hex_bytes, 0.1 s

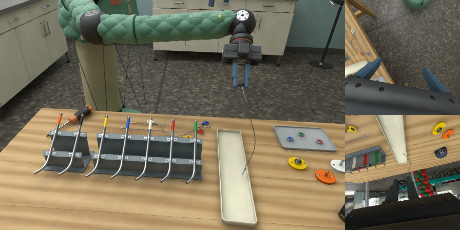R 208 338 698, -7 65 -76, 100 0 -9, 21. L 192 184 1137, 0 100 0, 62 0 79, 110. Camera 568, 1 54 84, 100 -2 0

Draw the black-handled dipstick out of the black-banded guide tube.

87680584E7D482C7E7FF1800801800800800800000
